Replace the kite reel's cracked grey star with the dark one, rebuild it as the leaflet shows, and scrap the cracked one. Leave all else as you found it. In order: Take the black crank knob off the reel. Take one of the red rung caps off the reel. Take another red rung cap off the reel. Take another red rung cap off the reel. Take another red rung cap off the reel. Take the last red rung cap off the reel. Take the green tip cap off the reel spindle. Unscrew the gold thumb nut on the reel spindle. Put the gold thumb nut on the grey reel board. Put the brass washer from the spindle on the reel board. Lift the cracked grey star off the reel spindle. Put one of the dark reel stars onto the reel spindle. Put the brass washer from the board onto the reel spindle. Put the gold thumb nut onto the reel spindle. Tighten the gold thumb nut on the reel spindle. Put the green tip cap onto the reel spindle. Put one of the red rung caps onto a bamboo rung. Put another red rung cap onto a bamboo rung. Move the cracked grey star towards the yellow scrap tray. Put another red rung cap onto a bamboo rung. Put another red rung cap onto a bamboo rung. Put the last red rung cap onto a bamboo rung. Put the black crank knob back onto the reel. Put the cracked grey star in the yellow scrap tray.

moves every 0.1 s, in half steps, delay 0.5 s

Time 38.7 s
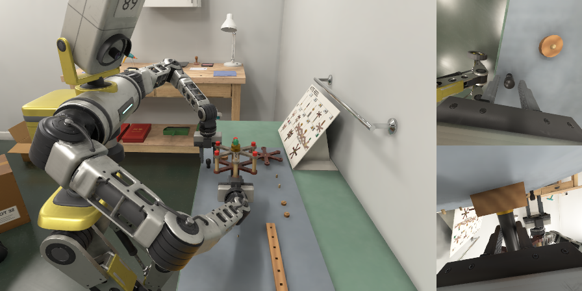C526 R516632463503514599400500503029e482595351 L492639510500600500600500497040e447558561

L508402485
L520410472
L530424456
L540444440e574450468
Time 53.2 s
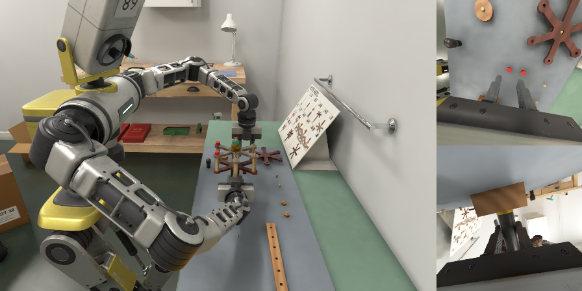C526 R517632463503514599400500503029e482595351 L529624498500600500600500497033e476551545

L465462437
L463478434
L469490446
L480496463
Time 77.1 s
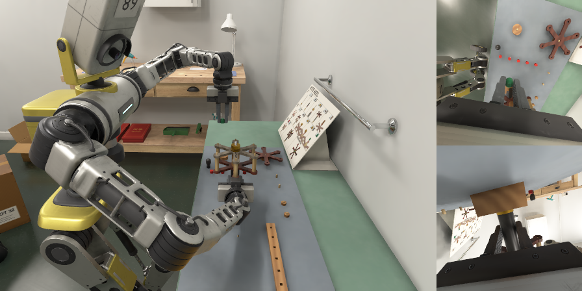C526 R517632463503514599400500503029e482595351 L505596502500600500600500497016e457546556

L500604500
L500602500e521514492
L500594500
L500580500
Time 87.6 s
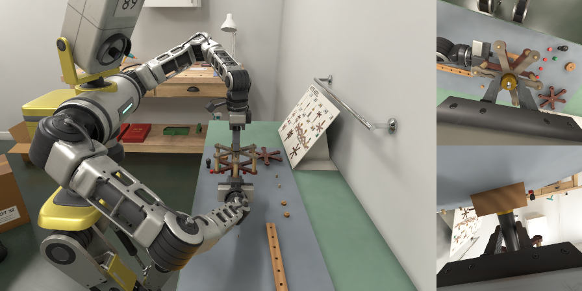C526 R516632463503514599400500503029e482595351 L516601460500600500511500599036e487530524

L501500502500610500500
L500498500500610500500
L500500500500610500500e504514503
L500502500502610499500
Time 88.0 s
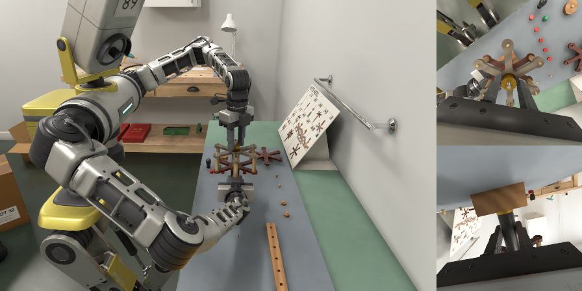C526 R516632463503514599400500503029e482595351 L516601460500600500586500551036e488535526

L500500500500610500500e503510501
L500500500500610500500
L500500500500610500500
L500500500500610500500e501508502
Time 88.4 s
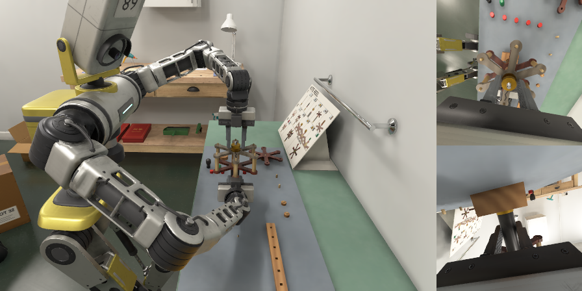C526 R517632463503514599400500503029e482595351 L516601460500600500596500471036e489538526

L500500500500610500500
L500500500500610500500
L500500500500610500500e501506502
L500500500500610500500
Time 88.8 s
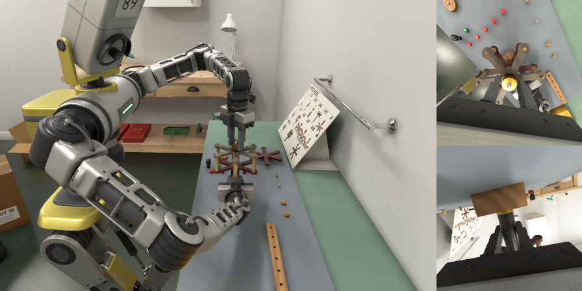C526 R517632463503514599400500503029e482595351 L516601460500600500544500410036e489541527

L500500500500602500500
L500502500500564500500
L500500500500524500500
hold
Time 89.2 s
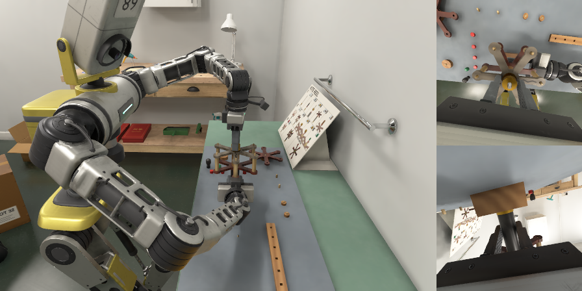C526 R517632463503514599400500503029e482595351 L516601460500600500464500407036e489543527

hold
L502500499500498500464
hold
L500500500
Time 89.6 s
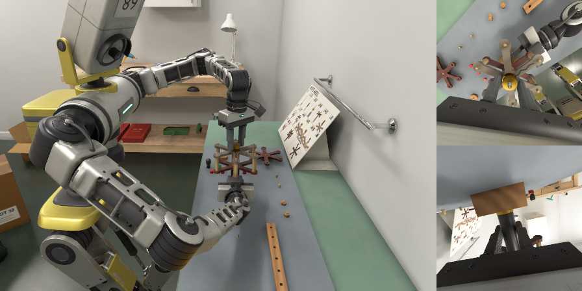C526 R517632463503514599400500503029e482595351 L516601460500600500418500443036e490544527

hold
L500500500500492500500
L500500500500454500500e498492501
L500500500500414500500
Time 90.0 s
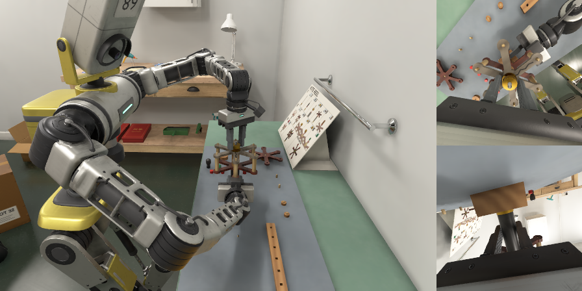C526 R517632463503514599400500503029e482595351 L516601460500600500418500443027e490544527

L500500500500394500500e497488499
L500500500500390500500
L500500500500390500500
L500500500499390498500e497486499
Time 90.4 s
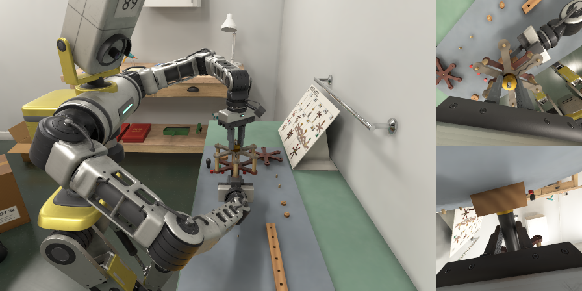C526 R517632463503514599400500503029e482595351 L516601460500600500427500432027e490544527

L501500502499390498500
L503500501500390500500
L503500501500390500500e496486497
L500500500502390499500
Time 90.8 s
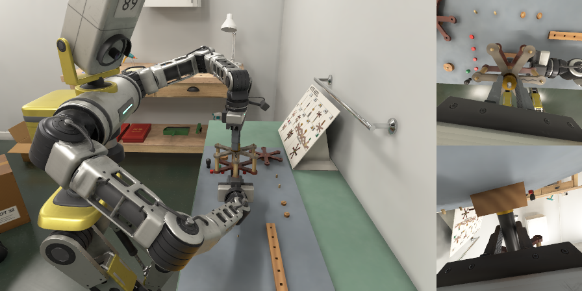C526 R517632463503514599400500503029e482595351 L516601460500600500499500400027e489542527

L500500500502390499500
L501500502501390497500e496484497
L501500502502390499500
L500500500502390499500
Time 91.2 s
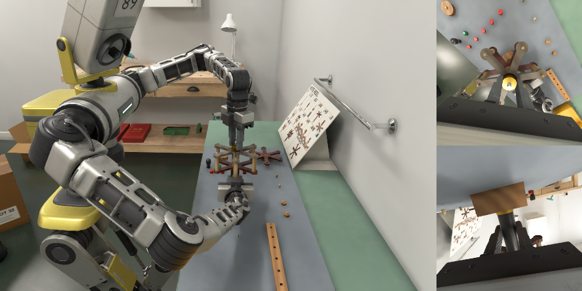C526 R517632463503514599400500503029e482595351 L516601460499600500572500431027e489539526

L501500502502390499500e496482495
L501500502502390499500
L501500502502390499500
L501500502502390499500e496480495
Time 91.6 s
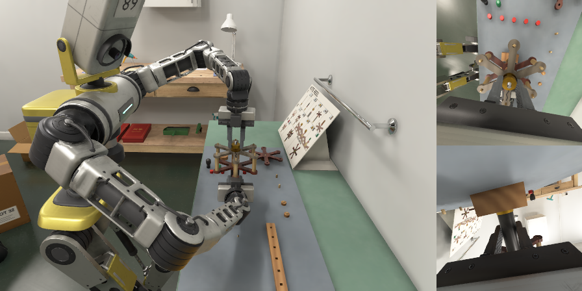C526 R516632463503514599400500503029e482595351 L516601460500600500600500495027e488537526

L500500500502390499500
L500500500502390499500
L501500502502388499500e494478492
L501500502502388499500
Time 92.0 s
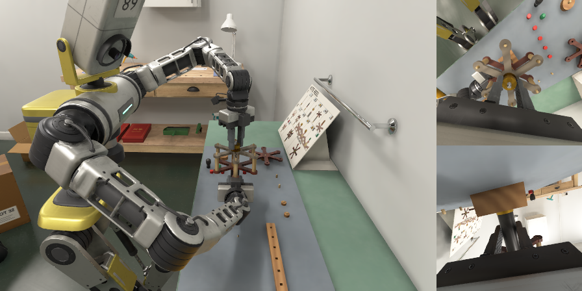C526 R516632463503514599400500503029e482595351 L516601460499600500564500577027e488534525

L500500500502390499500
L500500500502390499500e495478489
L501500502500390500500
L501500502500390500500e492476488
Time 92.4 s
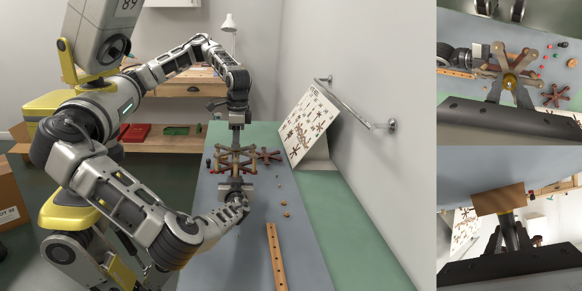C526 R516632463503514599400500503029e482595351 L516601460500600500487500599027e487529524

L500500500500390500500
L500500500502398499500
L500500500502436499500
L500500500500476500514
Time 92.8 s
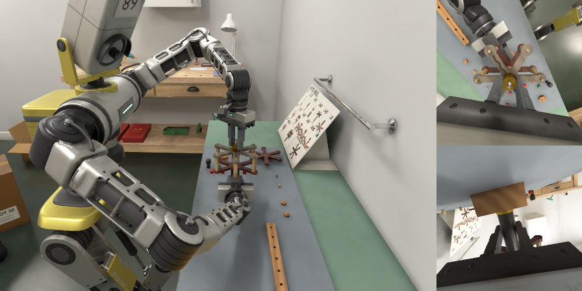C526 R516632463503514599400500503029e482595351 L516601460500600500425500566027e486526522

L500500500500496500509
hold
L500500500
L500500500500508500500
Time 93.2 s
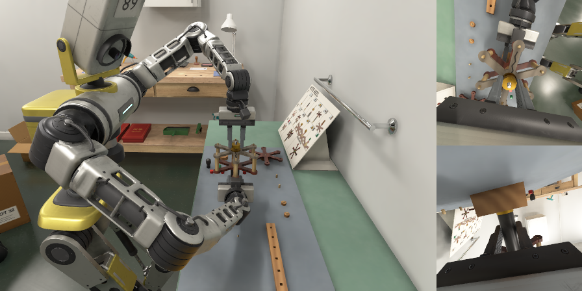C526 R516632463503514599400500503029e482595351 L516601460500600500400500493027e484521520

L500500500500546500500e502504504
L500500500500586500500
L500500500500606500500
L500500500500610500500e507522510
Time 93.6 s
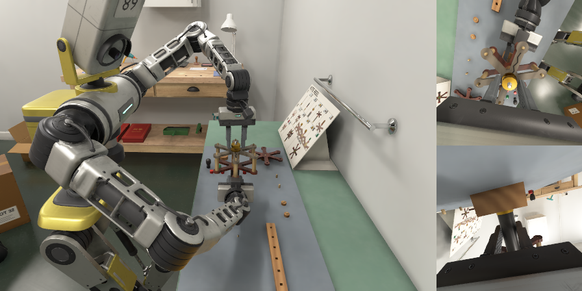C526 R516632463503514599400500503029e482595351 L516601460500600500400500491036e484521520

L501500502500610500500
L500500500500610500500
L500500500500610500500e505518506
L500500500500610500500
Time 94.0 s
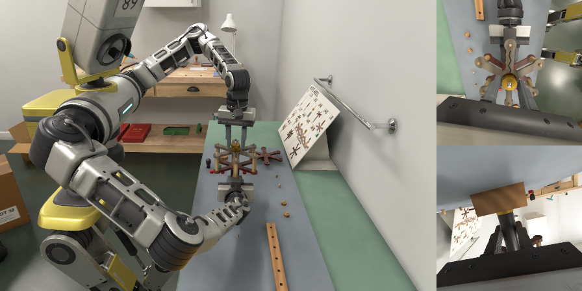C526 R516632463503514599400500503029e482595351 L516601460500600500410500543036e485524521

L500500500500610500500
L500500500500610500500e504516505
L500500500500610500500
L500500500500610500500
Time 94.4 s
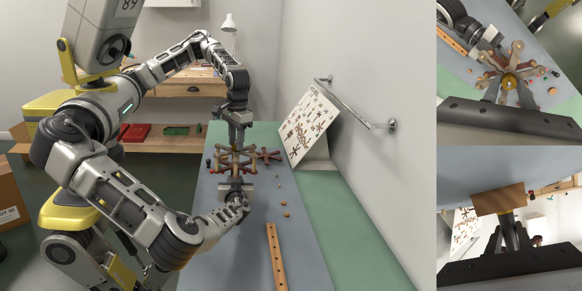C526 R516632463503514599400500503029e482595351 L516600460500600500470500596036e486529523

L500502500500610500500e504514503
L500500500500610500500
L500500500502610499500
L501500502502610499500e504512503
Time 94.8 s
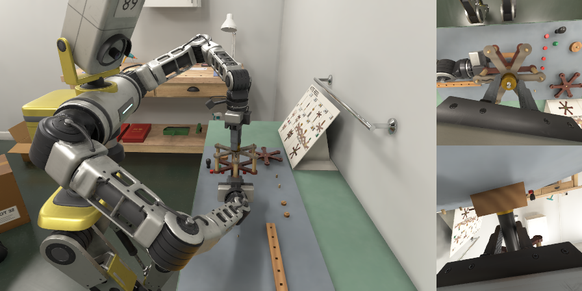C526 R516632463503514599400500503029e482595351 L516600460500600500550500587036e487532525

L500500500500610500500
L500500500500610500500e502510504
L500502500500610500500
L500500500500610500500
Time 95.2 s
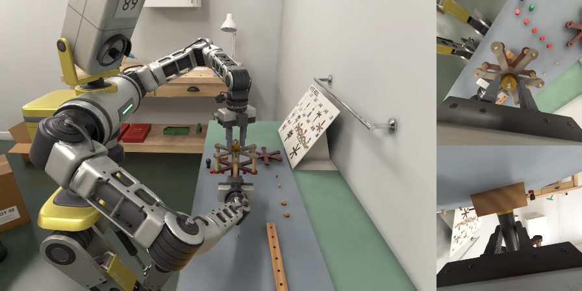C526 R517632463503514599400500503029e482595351 L516600460500600500595500532036e488535526

L500500500500610500500e503510501
L500500500500610500500
L500500500500610500500
L500500500500610500500e502508499
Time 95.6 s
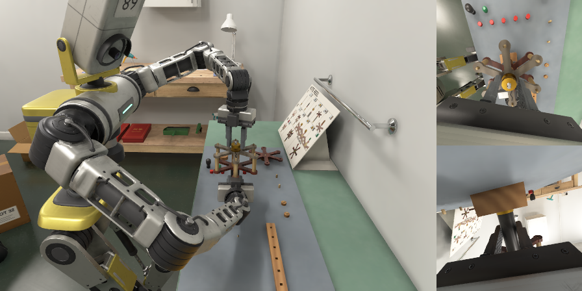C526 R517632463503514599400500503029e482595351 L516601460500600500583500444036e489539526

L500500500500610500500
L500500500500610500500
L500500500500610500500e502506499
L500500500500602500500
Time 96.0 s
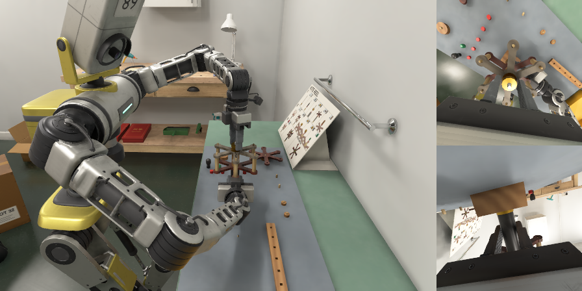C526 R517632463503514599400500503029e482595351 L516601460500600500515500401036e489542527

L500500500500564500500
L500500500500524500500
hold
hold
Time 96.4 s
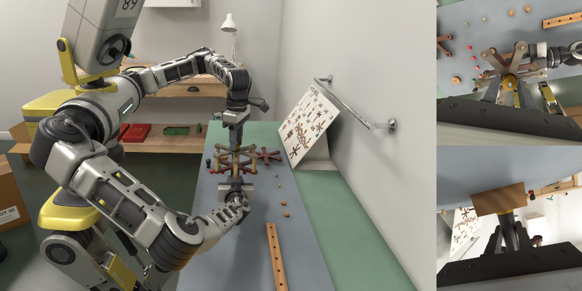C526 R517632463503514599400500503029e482595351 L516601460500600500438500422036e490543527

L500500500500500500464
hold
hold
hold
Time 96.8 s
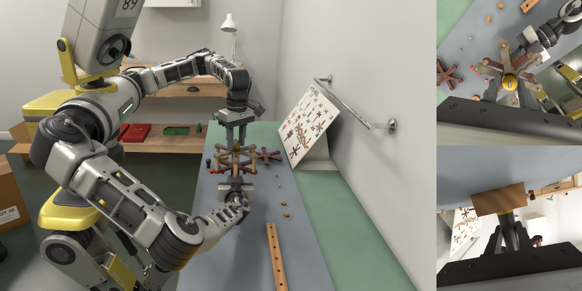C526 R517632463503514599400500503029e482595351 L516600460500600500418500443036e490544527

L500500500500492500500
L500500500500454500500
L500500500500412500500e499490498
L500500500500394500500
L500500500500390500500
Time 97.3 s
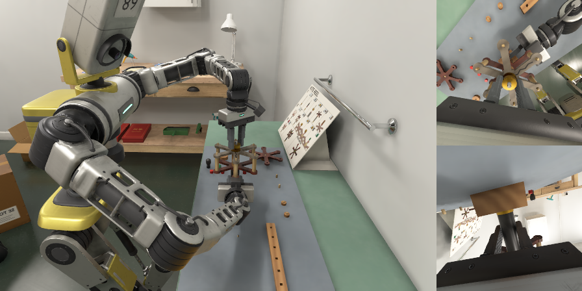C526 R517632463503514599400500503029e482595351 L516600460500600500418500443029e490544527

L500500500500390500500e497488499
L500500500500390500500
L500500500500390500500
L502500499500390500500e498488496
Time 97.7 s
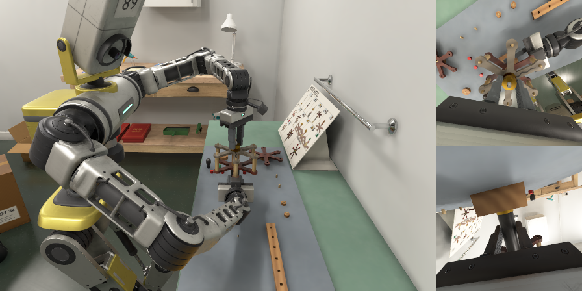C526 R517632463503514599400500503029e482595351 L516600460500600500441500419029e490543527

L502500499500390500500
L501500502499390498500e496486500
L501500502499388498500
L500500500500388500500e496484497
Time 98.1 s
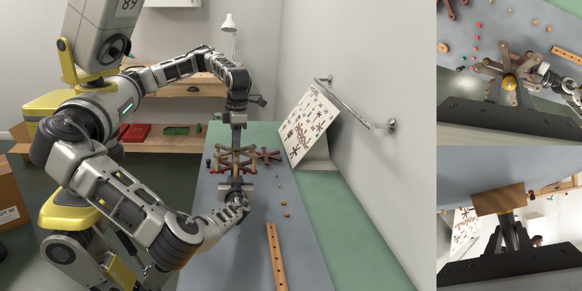C526 R517632463503514599400500503029e482595351 L516600460500600500529500404029e489541527

L500500500500390500500
L500500500502390499500
L501500502502390499500e496486497
L501500502500390500500
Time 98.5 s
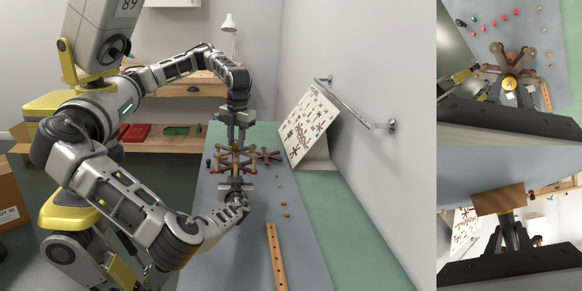C526 R516632463503514599400500503029e482595351 L516600460500600500590500456029e488538526

L500500500500390500500e496482495
L500500500502390499500
L500500500502390499500e495480494
L501500502499390498500
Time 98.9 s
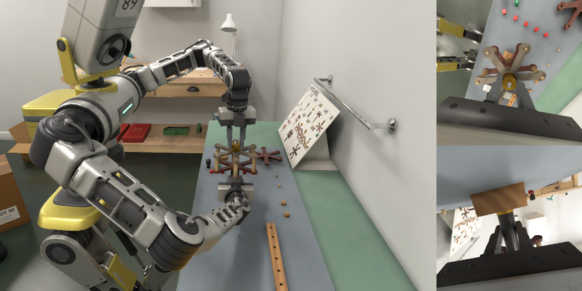C526 R516632463503514599400500503029e482595351 L516600460500600500593500536029e488535525

L501500502501390497500e495480494
L501500502502390499500
L500500500500390500500e495478489
L500500500500390500500
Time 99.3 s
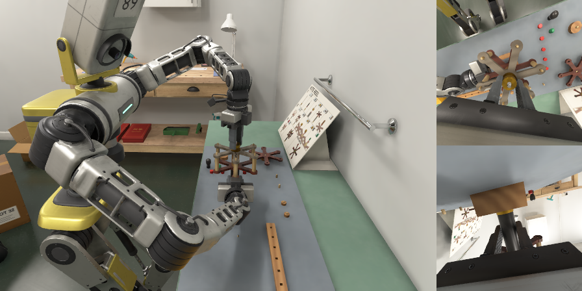C526 R516632463503514599400500503029e482595351 L516600460499600500537500593029e487531524

L500500500500390500500
L500500500500390500500e494478487
L500500500500390500500
L500500500500396500500
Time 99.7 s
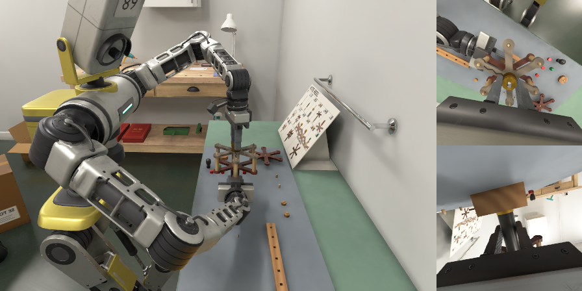C526 R517632463503514599400500503029e482595351 L516600460500600500457500590028e486527523

L501500502500434500500
L500500500500476500514
L500500500500496500507e498494496
Le498494496
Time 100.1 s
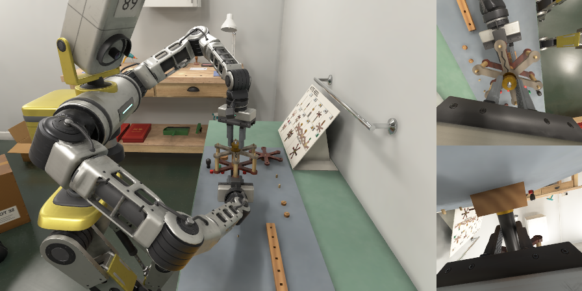C526 R517632463503514599400500503029e482595351 L516600460500600500405500530028e484523521

hold
L500500500500508500500
L500500500500546500500
L500500500500588500500
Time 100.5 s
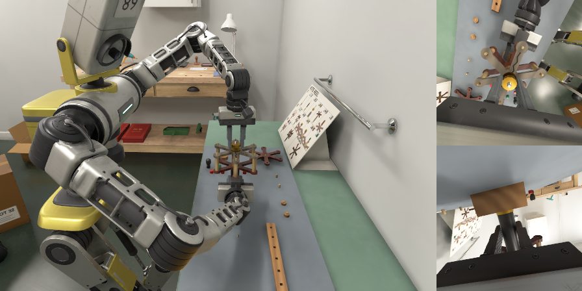C526 R517632463503514599400500503029e482595351 L516600460500600500400500491042e484521520

L500500500500606500500e507520510
L500500500500610500500
L500500500500610500500
L500502500500610500500e506520508
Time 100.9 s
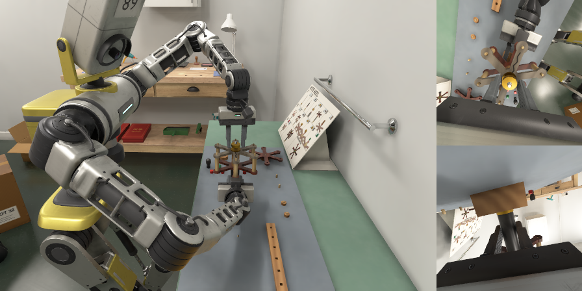C526 R516632463503514599400500503029e482595351 L516600460500600500400500497035e484522520

L501502502500610500500
L500500500500610500500
L500500500500610500500e504516505
L500500500500610500500
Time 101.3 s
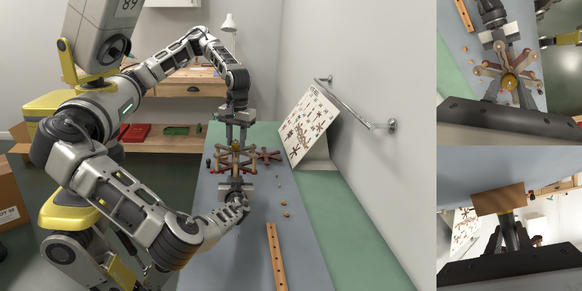C526 R516632463503514599400500503029e482595351 L516600460500600500427500569035e486527523

L500500500500610500500
L500500500500610500500e505516502
L500500500502610499500
L500500500502610499500e504512500
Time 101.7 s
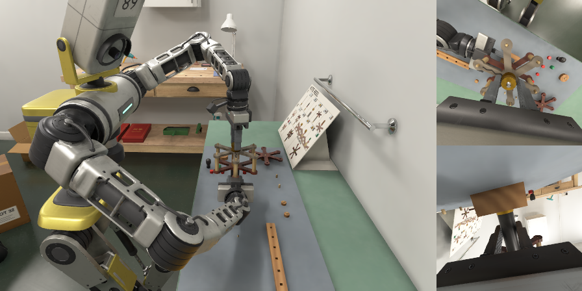C526 R517632463503514599400500503029e482595351 L516600460500600500501500600035e487531524

L500500500500610500500
L502500499500610500500e502510504
L500500500500610500500
L500500500500610500500
